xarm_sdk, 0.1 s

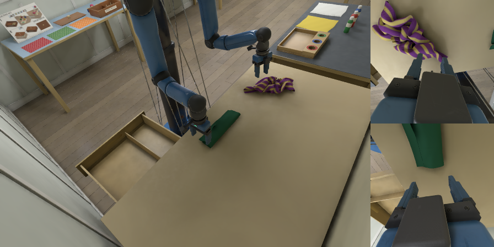R 408 -305 887, 0 0 -100, 100 -3 0, 80. L 442 230 942, 10 0 -99, -42 -91 -5, 48. Base. Camera 839 -774 1698, -50 45 -74, 76 64 -13
right.set_servo_cartesian([407.6, -305.5, 887.2, 180.0, -0.1, 88.3])
right.set_gripper_position(725)
left.set_servo_cartesian([442.0, 230.1, 942.0, -177.3, -5.2, -25.2])
left.set_gripper_position(438)
base.move(0.0, 0.0, 0.0)

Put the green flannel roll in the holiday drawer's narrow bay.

right.set_servo_cartesian([407.7, -305.6, 887.1, 180.0, -0.1, 88.3])
left.set_servo_cartesian([442.1, 230.0, 941.9, -177.3, -5.2, -25.3])
base.move(8.2, 53.2, 0.1)
